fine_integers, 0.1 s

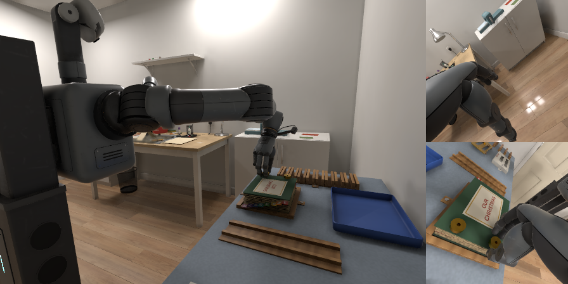R 498 -416 69, -1 0 -100, -100 8 1, 30, tips 17 23 124, 26 70 125, 6 70 125, -13 40 66. L 599 154 233, 0 0 -100, -100 0 0, 96, tips 17 13 122, 29 -106 123, 6 -107 125, -18 -107 121. Base. Camera -297 -659 348, 84 51 -19, 51 -86 -3
49783,-41581,6927,21220,-23069,-66,3032,1669,2329,12361,2564,7015,12451,560,7007,12451,-1308,3992,6643,59875,15366,23261,22220,-22208,-10,9600,1687,1264,12196,2906,-10598,12349,560,-10690,12459,-1799,-10703,12099,0,0,0

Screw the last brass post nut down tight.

49799,-41579,6809,21217,-23069,-54,2456,1669,2729,12361,2564,6715,12451,560,6607,12451,-1322,4030,6615,59874,15378,23260,22218,-22210,-13,9600,1686,1264,12196,2906,-10598,12349,560,-10689,12459,-1799,-10703,12099,0,-1,3
